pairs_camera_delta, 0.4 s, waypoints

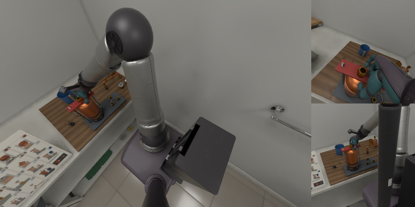R -441 -19 646, -21 72 66, -80 -51 30, 34, tips 15 13 109, 16 81 110, 6 44 70, -10 40 61, -22 40 55. Base. Camera 1547, 0 -51 -86

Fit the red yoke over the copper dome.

position x=+1 y=-18 z=-29 rotation rx=-0.1 ry=+0.0 rz=+0.0 grip=-1 thumb thumb_x=+0 thumb_y=+0 thumb_z=+0 index index_x=+0 index_y=-1 index_z=+0 middle middle_x=+0 middle_y=-1 middle_z=+4 ring ring_x=+0 ring_y=+0 ring_z=+4 little little_x=+1 little_y=-1 little_z=+5 | base forward=+0 left=+0 turn_left=+0.0
